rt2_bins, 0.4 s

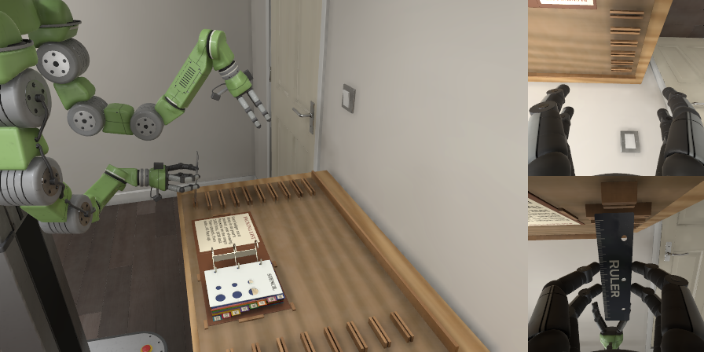R 408 182 119, 99 5 -14, -5 100 0, 42, tips 19 -29 146, 18 29 146, -18 29 147, -18 -29 147. L 625 168 333, 50 3 -87, -6 100 0, 126, tips 18 75 146, 18 -74 146, -18 -74 147, -18 74 147. Base. Camera 427 -989 719, 16 87 -46, 98 -19 -1

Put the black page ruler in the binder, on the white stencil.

0 145 71 140 125 169 128 199 128 128 128 128 128 128 128 128 128 128 128 128 128 128 128 128 128 128 0 128 128 128 128 128 128 128 128 128 128 128 128 128 128 128
